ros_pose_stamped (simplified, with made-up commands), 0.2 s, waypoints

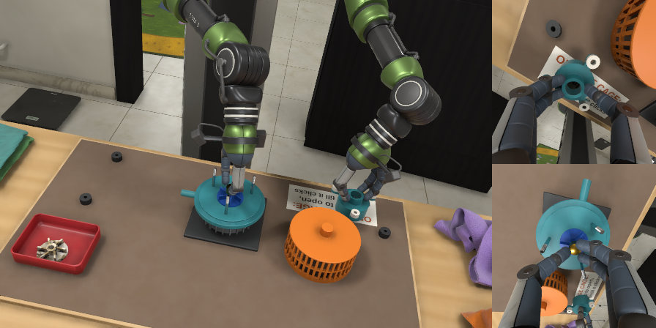R 495 -36 115, -7 0 -100, -100 -4 7, 8, tips 0 -13 145, 12 11 145, -12 12 146. L 476 235 72, -1 5 -100, 26 -96 -5, 26, tips 0 23 145, 12 -21 146, -12 -21 146. Base. Camera 1150 -153 740, -74 16 -65, 10 99 12
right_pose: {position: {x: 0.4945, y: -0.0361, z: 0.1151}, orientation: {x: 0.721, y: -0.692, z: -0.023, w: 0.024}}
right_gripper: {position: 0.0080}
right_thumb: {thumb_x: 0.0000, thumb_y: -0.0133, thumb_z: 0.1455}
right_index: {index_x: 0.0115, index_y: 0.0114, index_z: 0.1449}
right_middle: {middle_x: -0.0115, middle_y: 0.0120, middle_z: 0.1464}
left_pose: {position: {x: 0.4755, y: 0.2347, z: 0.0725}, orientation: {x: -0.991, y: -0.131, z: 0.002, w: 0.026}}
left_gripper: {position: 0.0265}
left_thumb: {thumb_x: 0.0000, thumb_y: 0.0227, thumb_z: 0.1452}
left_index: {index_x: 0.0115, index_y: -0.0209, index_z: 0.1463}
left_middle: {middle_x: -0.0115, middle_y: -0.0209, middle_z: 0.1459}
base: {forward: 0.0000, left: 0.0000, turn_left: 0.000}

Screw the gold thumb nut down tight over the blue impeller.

right_pose: {position: {x: 0.4933, y: -0.0370, z: 0.1098}, orientation: {x: 0.533, y: -0.845, z: -0.030, w: 0.019}}
right_gripper: {position: 0.0087}
right_thumb: {thumb_x: 0.0000, thumb_y: -0.0136, thumb_z: 0.1456}
right_index: {index_x: 0.0115, index_y: 0.0128, index_z: 0.1474}
left_pose: {position: {x: 0.4763, y: 0.2348, z: 0.0724}, orientation: {x: -0.991, y: -0.131, z: 0.002, w: 0.026}}
left_gripper: {position: 0.0113}
left_thumb: {thumb_x: 0.0000, thumb_y: 0.0143, thumb_z: 0.1424}
left_index: {index_x: 0.0115, index_y: -0.0136, index_z: 0.1443}
left_middle: {middle_x: -0.0115, middle_y: -0.0147, middle_z: 0.1443}
base: {forward: -0.0001, left: 0.0001, turn_left: 0.000}
